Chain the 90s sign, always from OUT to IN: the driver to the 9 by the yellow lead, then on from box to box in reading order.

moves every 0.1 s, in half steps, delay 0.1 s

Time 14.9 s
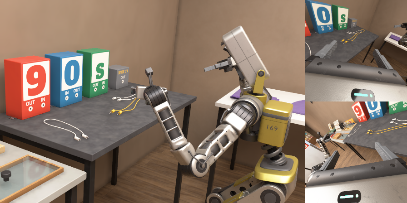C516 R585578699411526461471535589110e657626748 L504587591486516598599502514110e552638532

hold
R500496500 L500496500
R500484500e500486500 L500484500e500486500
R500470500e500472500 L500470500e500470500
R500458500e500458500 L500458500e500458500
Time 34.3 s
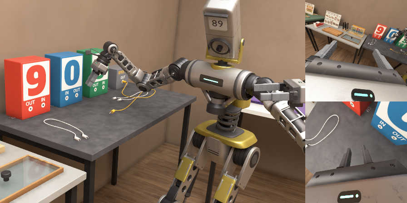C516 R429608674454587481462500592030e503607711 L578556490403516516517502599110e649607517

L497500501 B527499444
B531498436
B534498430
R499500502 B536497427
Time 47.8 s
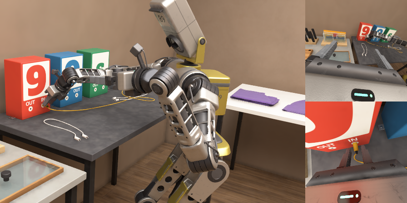C516 R386628648442576529546501589030e465595687 L474556499426516566567502574110e548607484

R534468467500476500500
R521488467500468500500
R513500469500462500500
R510500472500462500500
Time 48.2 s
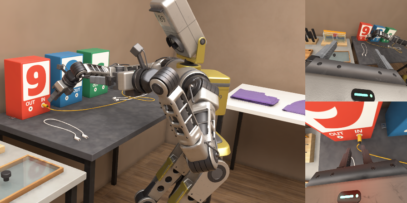C516 R393622641437576517527500596030e467594691 L474556499426516566567502574110e548607484

R510500472500462500500
R511502470500462500500
R513502471500462500500
R513500471500462500500
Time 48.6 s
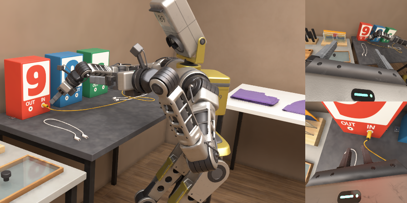C516 R395622635435576499498500600030e469594696 L474556499426516566567502574110e548607484

R512500472500464500500
R513500471498464499500
R514500471498462499500
R514500471500462500500
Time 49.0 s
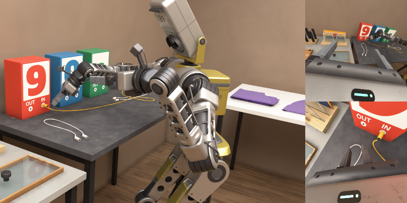C516 R398622628438576481471501596030e471594699 L474556499426516566567502574110e548607484

R514500471500464500500
R514502471500464500500
R516502474500462500500
R516500474500462500500
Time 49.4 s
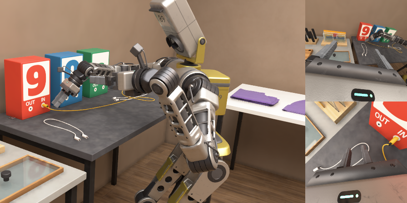C516 R401622622446576464445500584030e472594700 L474556499426516566567502574110e548607484

R516500472500462500500
R517500470500462500500
R516500472500464500500
R516500472500464500500
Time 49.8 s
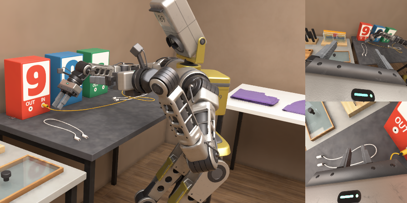C516 R405622616458576450424500565030e471594699 L474556499426516566567502574110e548607484

R517500475500462500500
R517500475500462500500
R517500475500462500500
R517500475500462500500
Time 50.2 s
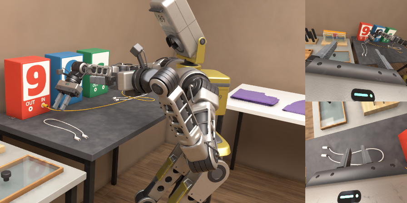C516 R408622611474576441409500541030e469594696 L474556499426516566567502574110e548607484

R519500476502462501500
R519500476502462501500
R517500475500462500500
R517500477500464500500
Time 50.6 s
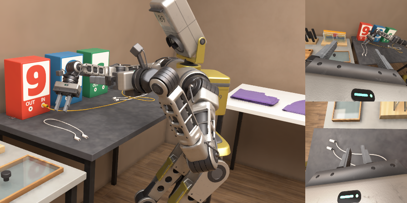C516 R413622605491577436401500513030e466595690 L474556499426516566567502574110e548607484

R518500477500464500500
R520502478500462500500
R518502477500462500500
R518500477500462500500
